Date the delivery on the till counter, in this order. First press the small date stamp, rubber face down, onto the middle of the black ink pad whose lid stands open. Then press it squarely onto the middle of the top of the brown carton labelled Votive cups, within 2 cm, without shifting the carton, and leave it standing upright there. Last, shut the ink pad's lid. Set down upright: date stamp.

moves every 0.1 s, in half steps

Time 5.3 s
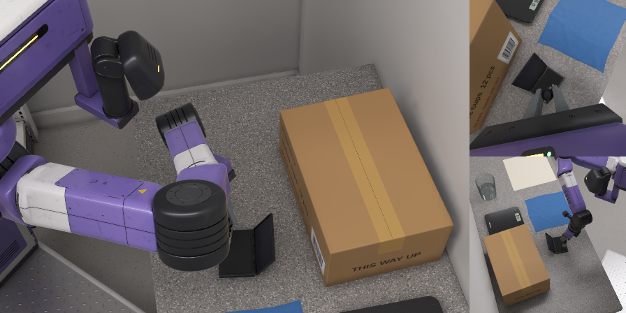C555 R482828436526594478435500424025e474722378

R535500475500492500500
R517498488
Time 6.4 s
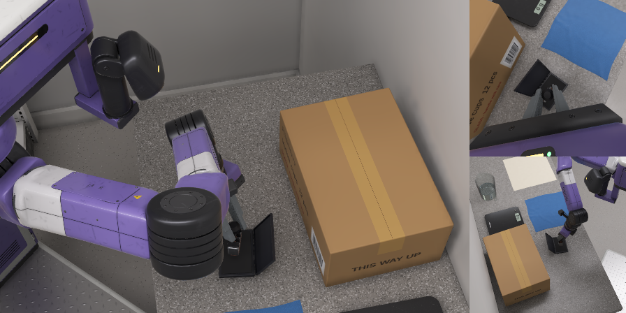C555 R485828434526594478437500422025e472721374

R500512497
R500526497
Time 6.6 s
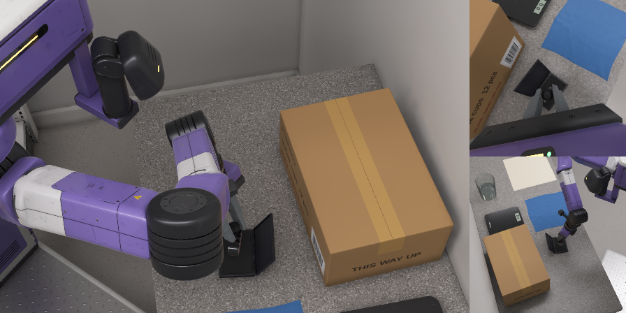C555 R485829433526594478437500423025e472722374

R499526499
R500518500
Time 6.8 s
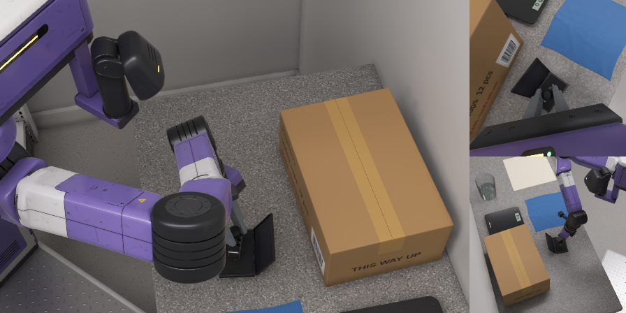C555 R485832433526594478437500423025e473725375

R499514499
R497510500
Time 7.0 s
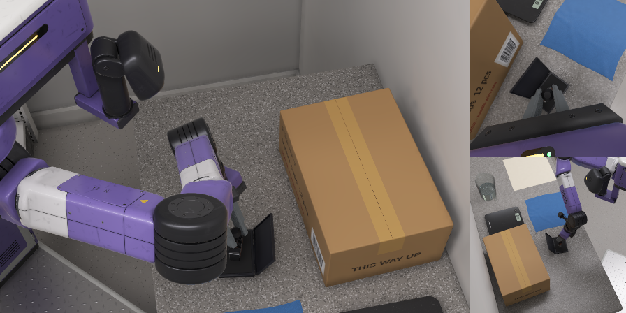C555 R486834433527594478437500423025e473726375

hold
hold
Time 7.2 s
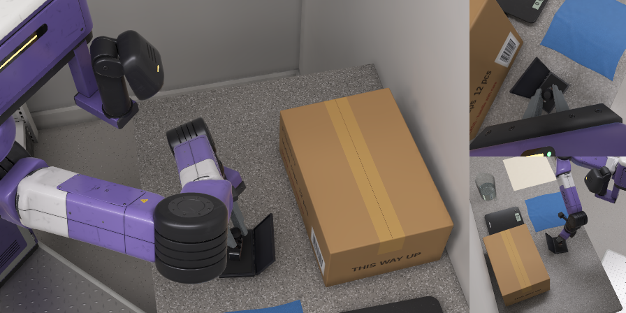C555 R486834433527594478437500423025e473726375

R499486499
R501460501501498501500
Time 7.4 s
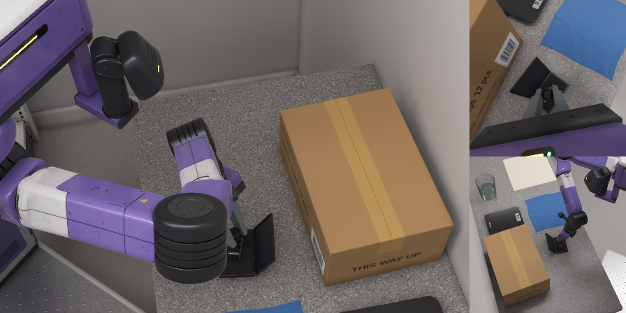C555 R486833433527594478437500423025e473725375

R513428507500496500500
R522408512500494500500e480464481
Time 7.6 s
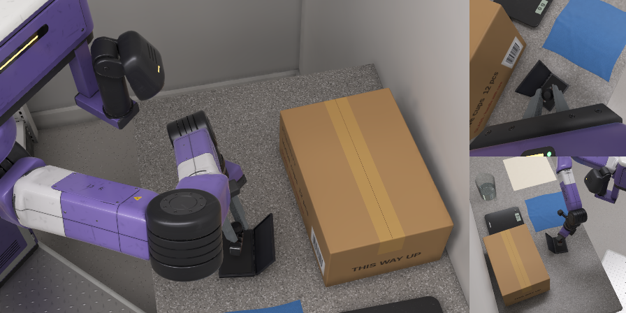C555 R487826434527594479438500422025e471720374

R529402513500494500500e480476475
R533402515500492500500e484488479
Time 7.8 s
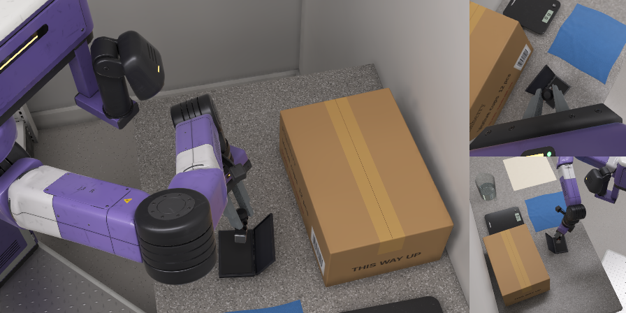C555 R490815435527594480440500420025e469717371

R542404520499490499500e491488492
R549410524499490499500e500502497
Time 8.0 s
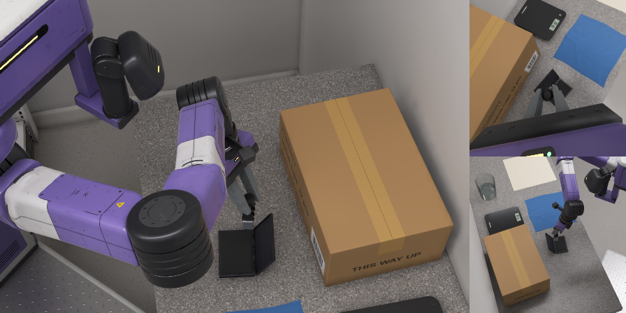C555 R493807437528594481442500418025e468716370

R562424528500490500500e507504510
R573440533500488500500e512496525
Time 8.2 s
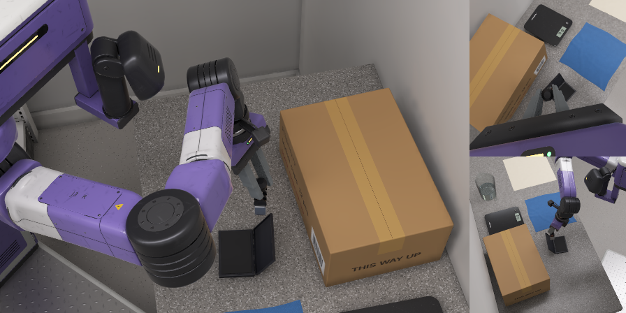C555 R499798440529594482445500416025e468716370

R585458539499486499500e518496536
R589474543499486499500
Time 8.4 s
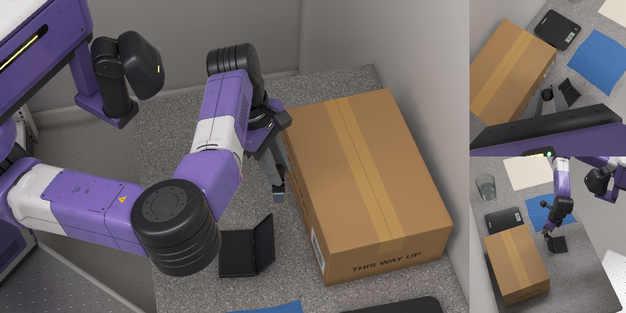C555 R510792445529594483451500413025e470716375

R593488544501486499500
R593496544501486499500
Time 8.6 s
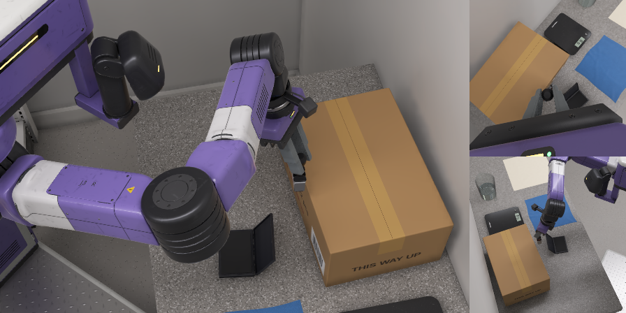C555 R521790450529594485455499411025e473717380

R593500544500486497500
R593500544500486497500
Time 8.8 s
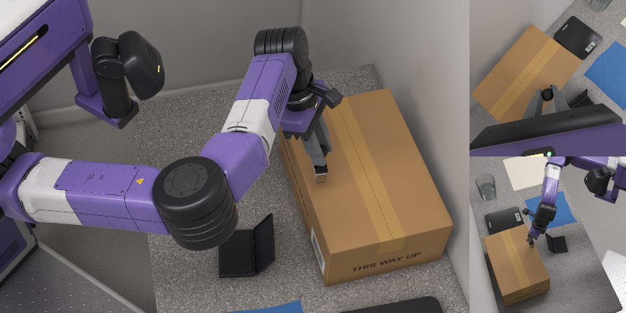C555 R528791453530594486459499409025e476719386

R589506543500486497500
R582510539501488496500
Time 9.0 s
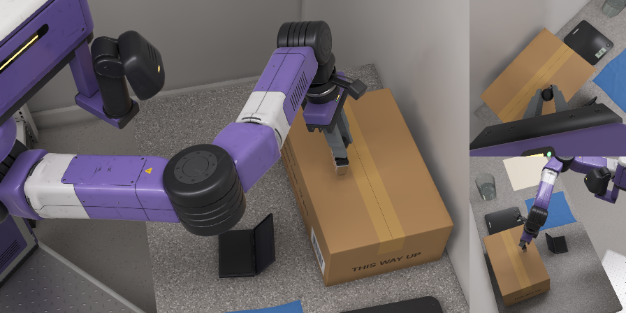C555 R541791459531594487464499407025e479722393

R563514529501492496500
R541514517500494497500
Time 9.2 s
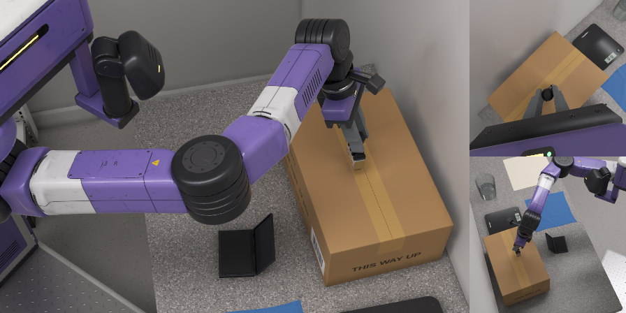C555 R549793463532594489467500405025e480725399

R519508509
hold
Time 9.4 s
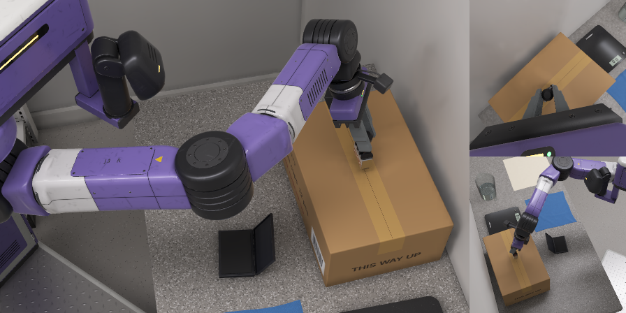C555 R551795464532594489469500405025e481726401

hold
R497496497
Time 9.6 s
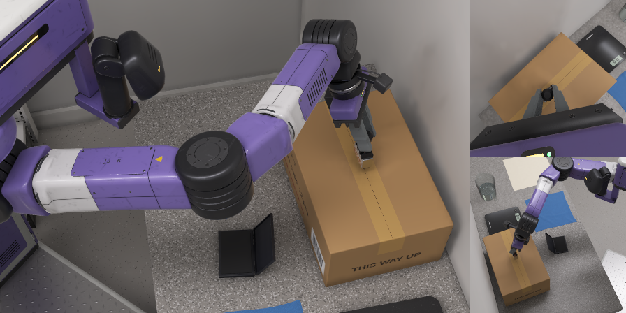C555 R551795464533594489469500405025e481726401

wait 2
R497494497
hold
